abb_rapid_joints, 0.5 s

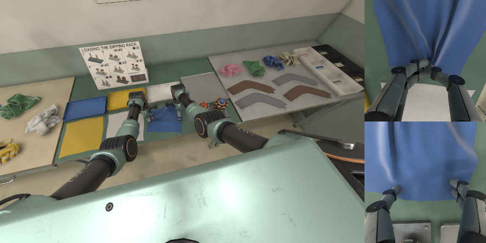R joints 42 -13 33 -7 -75 10, 595 -93 18, 0 5 -100, 100 1 0, 103, tips 0 -60 147, 12 58 149, -12 63 148. L joints 37 -12 42 -5 -79 8, 587 102 25, 0 -8 -100, -100 -1 0, 0, tips 0 8 144, 12 -1 146, -12 -1 145. Torso joints 825. Base. Camera 117 -15 769, 47 -11 -88, -23 -97 0
T_ROB_R: MoveAbsJ [41.7,-12.7,32.7,-6.9,-74.5,9.9], vmax, fine, tool0;
T_ROB_R: g_MoveTo 103.2;
T_ROB_R: Set_thumb [0.0,-59.8,147.4];
T_ROB_R: Set_index [11.5,58.0,148.9];
T_ROB_R: Set_middle [-11.5,63.1,148.0];
T_ROB_L: MoveAbsJ [37.2,-11.9,42.1,-5.3,-79.1,8.5], vmax, fine, tool0;
T_ROB_L: g_MoveTo 0.0;
T_ROB_L: Set_thumb [0.0,7.8,144.3];
T_ROB_L: Set_index [11.5,-1.4,145.7];
T_ROB_L: Set_middle [-11.5,-0.6,145.3];
Set_torso [825.5];
Set_base [0.0,0.0,0.0];

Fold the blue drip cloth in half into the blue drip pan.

T_ROB_R: MoveAbsJ [38.7,-13.0,37.6,-7.5,-76.4,9.6], vmax, fine, tool0;
T_ROB_R: g_MoveTo 33.5;
T_ROB_R: Set_thumb [0.0,-23.9,143.0];
T_ROB_R: Set_index [11.5,29.5,145.6];
T_ROB_R: Set_middle [-11.5,28.9,146.5];
T_ROB_L: Set_thumb [0.0,-22.9,123.5];
T_ROB_L: Set_index [11.5,22.6,131.3];
T_ROB_L: Set_middle [-11.5,22.5,130.9];
Set_base [-0.2,0.0,0.0];
